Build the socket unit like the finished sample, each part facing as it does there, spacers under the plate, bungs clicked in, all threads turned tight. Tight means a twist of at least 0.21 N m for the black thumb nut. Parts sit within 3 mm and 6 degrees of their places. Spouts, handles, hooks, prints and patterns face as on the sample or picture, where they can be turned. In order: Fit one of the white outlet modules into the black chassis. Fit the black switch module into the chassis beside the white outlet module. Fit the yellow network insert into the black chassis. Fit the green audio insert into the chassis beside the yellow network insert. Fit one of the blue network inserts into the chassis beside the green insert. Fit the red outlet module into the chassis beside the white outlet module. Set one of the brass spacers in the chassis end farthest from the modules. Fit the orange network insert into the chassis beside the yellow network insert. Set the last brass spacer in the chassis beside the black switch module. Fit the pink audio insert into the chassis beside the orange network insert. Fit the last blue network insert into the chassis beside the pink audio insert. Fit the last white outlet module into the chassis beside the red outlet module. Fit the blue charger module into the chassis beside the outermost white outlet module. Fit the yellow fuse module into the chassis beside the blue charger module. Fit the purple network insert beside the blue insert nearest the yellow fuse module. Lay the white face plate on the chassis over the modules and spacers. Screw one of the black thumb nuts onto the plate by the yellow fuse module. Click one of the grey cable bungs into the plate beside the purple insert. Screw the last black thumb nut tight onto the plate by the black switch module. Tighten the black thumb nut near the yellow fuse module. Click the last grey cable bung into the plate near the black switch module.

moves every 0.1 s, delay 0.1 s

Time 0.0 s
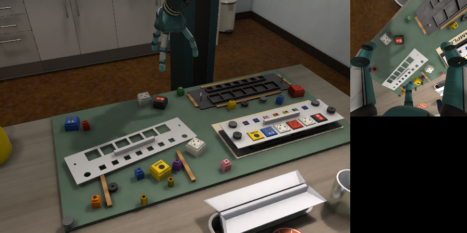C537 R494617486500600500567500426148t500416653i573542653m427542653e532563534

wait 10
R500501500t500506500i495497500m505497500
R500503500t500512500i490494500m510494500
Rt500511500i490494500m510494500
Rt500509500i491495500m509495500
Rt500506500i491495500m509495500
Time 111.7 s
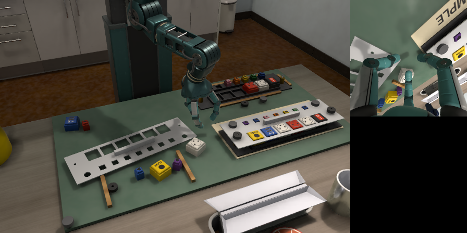C537 R518658450520597485567475430045t500469652i527515653m473516653e475585494

R455500446498478516500
R454500447502478515500
R453500449505478512500
R450500450506478509500
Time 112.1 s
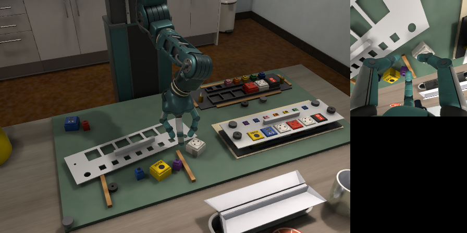C537 R500658429507599486588487454045t500469652i527515653m473516653e482585486

R450500451506478507500
R453500455506479505500
R459501461505481503500
R472504474503487502500
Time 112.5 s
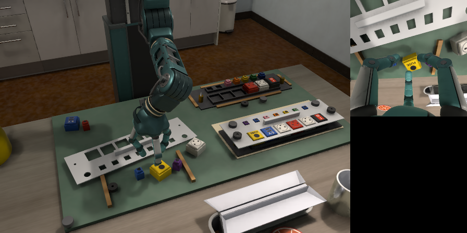C537 R480658410501600497598498481045t500469652i527515653m473516653e485584472

R486507486501493501500
R495506494500497501500
hold
hold
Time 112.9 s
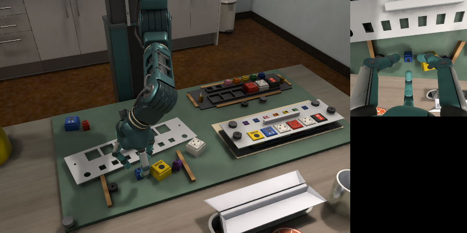C537 R472660403501600501600499494045t500469652i527515653m473516653e484583464

hold
hold
R501506499500499500500t500506500i495497500m505497500
R501512499t500511500i490494500m510494500
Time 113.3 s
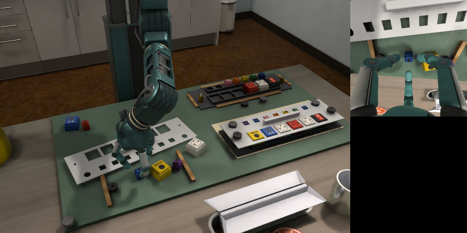C537 R472660403500600500600500494045t500469652i527515653m473516653e484583464

R501516499500499500500t500512500i489494500m511494500
R500515499t500512500i489494500m511494500
R500510499t500504499i495497498m505497498
Rt500512494i483490490m515491491
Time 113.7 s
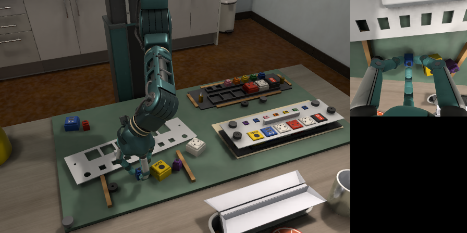C537 R472665402500600500600500495023t500481653i518510653m483510653e484582462

Rt500521487i472484479m524486482
Rt500525485i468481476m525485480
Rm522487483
Rt500519490i475485483m515491490
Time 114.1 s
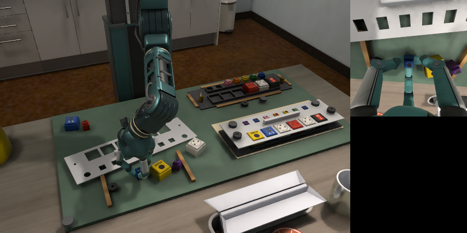C537 R472666402500600500600500495015t500482652i517510652m490505649e484582461

Ri474485483
Rt500522488i471483480m518490487
R500499500i472483480
R501492500t500517491i477486485m513493492
R504482503499501500500i477486485
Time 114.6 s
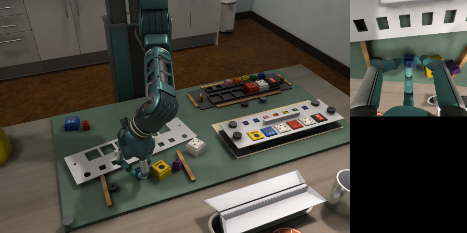C537 R472666402500600500600500495015t500482652i517510652m490506649e484582462

R514473512498506500500i477486485
R527470524497512500500t500519490i476485484m514492491
R539479535494518498500t500521488i473483481m517491489
R546491542492521496500t500524486i470482478m519489486
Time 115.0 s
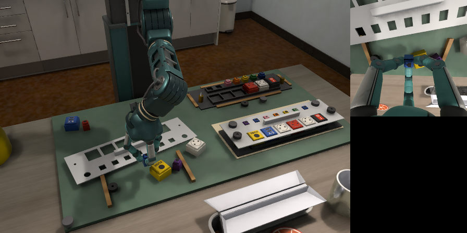C537 R480655408500600496599500484016t500482652i517510652m490506649e485584469

R549499546491522494500t500525485i469481476m521488485
R549501547491523491500i469481476
R548501549492523486500i469481476m520489485
R546501551494523483500i469480477
